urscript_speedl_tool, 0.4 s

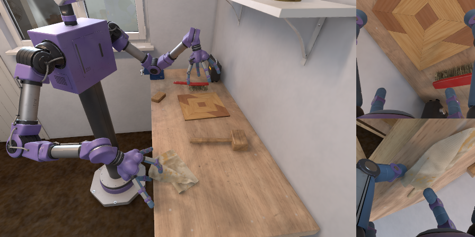R -104 731 500, 71 70 9, 70 -71 9, 50, tips 0 -35 179, 146 0 158, 0 35 179, -146 0 157. L 178 565 1161, 29 93 -22, -94 23 -26, 195, tips 0 110 179, 110 0 179, 0 -110 179, -110 0 179. Camera 754, 1 63 78, 100 -1 0

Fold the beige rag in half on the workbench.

speedl(in_tool([0.000, 0.009, -0.009, 0.00, 0.00, 0.00]), a=5) # right
rq_move(190) # right
set_thumb([0.000, 0.000, 0.000]) # right
set_index([0.000, 0.000, 0.000]) # right
set_middle([0.000, 0.000, 0.000]) # right
set_ring([0.000, 0.000, 0.000]) # right
speedl(in_tool([0.000, 0.000, 0.000, 0.00, 0.00, 0.00]), a=5) # left
rq_move(0) # left
set_thumb([0.000, 0.000, 0.000]) # left
set_index([0.000, 0.000, 0.000]) # left
set_middle([0.000, 0.000, 0.000]) # left
set_ring([0.000, 0.000, 0.000]) # left
